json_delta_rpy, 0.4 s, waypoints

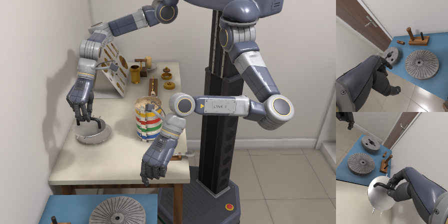R 582 -17 262, 0 0 -100, 81 58 0, 6, tips 15 36 124, 24 56 126, 7 58 125, -10 42 56, -22 42 51. L 525 318 202, 0 -1 -100, -97 -26 0, 40, tips 15 -9 125, 15 -84 125, 6 -43 74, -10 -40 66, -21 -39 59. Base. Camera 893 872 883, -50 -66 -56, -79 61 -1

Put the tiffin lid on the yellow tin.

{"right": {"position": {"x": 1.8, "y": 1.9, "z": -0.6}, "rotation": {"roll": -0.1, "pitch": 0.1, "yaw": 0.0}, "grip": 0.00, "thumb": {"thumb_x": 2.7, "thumb_y": 17.1, "thumb_z": -6.0}, "index": {"index_x": -2.4, "index_y": -10.5, "index_z": -4.0}, "middle": {"middle_x": -0.8, "middle_y": -7.8, "middle_z": -3.8}, "ring": {"ring_x": -0.2, "ring_y": 0.2, "ring_z": -0.1}, "little": {"little_x": 0.6, "little_y": -0.4, "little_z": 0.1}}, "left": {"position": {"x": 1.6, "y": 1.8, "z": -1.4}, "rotation": {"roll": -0.1, "pitch": 0.1, "yaw": 0.0}, "thumb": {"thumb_x": 0.2, "thumb_y": 0.7, "thumb_z": 0.0}, "index": {"index_x": 0.0, "index_y": -0.2, "index_z": 0.0}, "middle": {"middle_x": 0.0, "middle_y": 0.3, "middle_z": -0.6}, "ring": {"ring_x": -0.1, "ring_y": -0.5, "ring_z": -0.6}, "little": {"little_x": 0.2, "little_y": 0.0, "little_z": 0.0}}, "base": {"forward": -12.1, "left": -8.7, "turn_left": -0.1}}
